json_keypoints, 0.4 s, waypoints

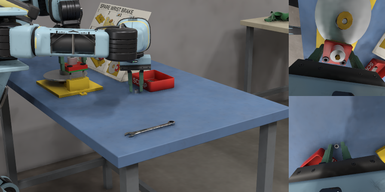R 538 -197 19, 0 -1 -100, -87 50 0, 26. L 368 -30 94, 0 0 -100, 100 1 0, 76. Base. Camera -326 -1636 533, 50 81 -31, 84 -54 -2
{"right": {"points": [537.7, -196.1, 138.8, 557.7, -208.8, 18.9, 517.7, -185.6, 18.7]}, "left": {"points": [367.8, -29.5, 214.4, 415.9, -29.2, 94.5, 320.2, -30.0, 94.3]}, "base": [0.0, 0.0, 0.000]}

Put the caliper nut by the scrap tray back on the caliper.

{"right": {"points": [537.7, -196.2, 135.6, 557.6, -209.0, 15.7, 517.8, -185.4, 15.5]}, "left": {"points": [366.8, -29.3, 213.1, 410.0, -29.0, 93.2, 324.2, -29.8, 93.1]}, "base": [-0.2, 0.0, 0.000]}
